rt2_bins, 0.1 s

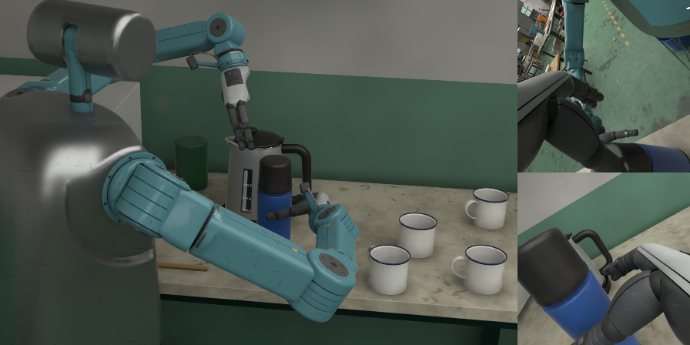R 543 1 161, -25 91 -34, 97 26 0, 96, tips 15 -12 123, 21 102 125, 4 106 125. L 467 68 326, 18 -11 -98, 52 86 0, 96, tips 15 12 123, 21 -106 124, 4 -106 125. Camera -552 -1293 952, 57 73 -39, 79 -61 2

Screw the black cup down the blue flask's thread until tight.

0 129 115 134 128 128 128 0 128 128 128 128 128 128 128 128 128 122 131 130 128 127 134 1 128 128 128 128 128 128 128 128 128
